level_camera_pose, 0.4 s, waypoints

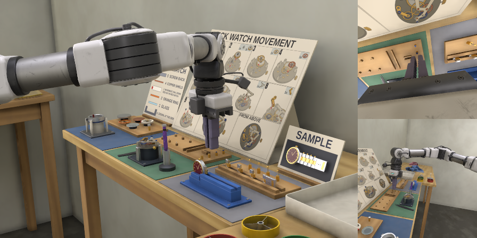R 56 398 1321, 0 100 0, 52 0 -85, 6. Base. Camera 1281, -1 25 97, 100 5 0
R514599580500600500552500415006 B500500500

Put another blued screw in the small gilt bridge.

R515602580500600500552500414008
